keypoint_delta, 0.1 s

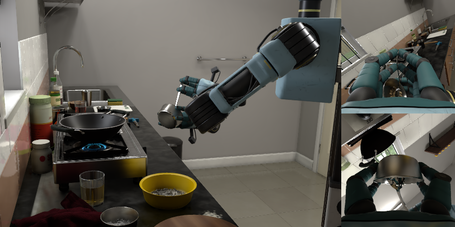R 3 309 1308, -73 -28 -62, 68 -39 -62, 72, tips 19 -43 131, 19 45 131, -19 47 131, -19 -45 131. L 48 206 1365, -83 -4 56, 48 47 74, 0, tips 18 5 131, 19 -6 131, -19 -7 130, -19 6 130. Camera 493, 0 22 97, 100 -2 0

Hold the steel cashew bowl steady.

R500498501510493490490505508t500515499i500477498m500476498r500524498 L500502500500500499500500499t500478487i501531479m501528481r501476485
